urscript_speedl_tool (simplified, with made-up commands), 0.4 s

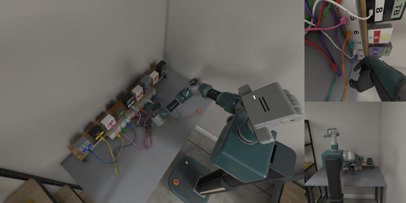R 61 1047 619, 51 72 47, -67 -1 74, 16, tips 15 25 124, 15 68 125, 7 43 74, -10 41 66, -22 39 60. Base. Camera 1119, 0 83 55, 100 0 0

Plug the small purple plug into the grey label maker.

speedl(in_tool([0.040, 0.000, 0.059, 0.16, 0.00, 0.15]), a=5)
rq_move(213)
set_thumb([0.000, 0.000, 0.000])
set_index([0.000, 0.000, 0.000])
set_middle([0.000, 0.000, 0.000])
set_ring([0.000, 0.000, 0.000])
set_little([0.000, 0.000, 0.000])
set_base([0.000, 0.000, 0.000])
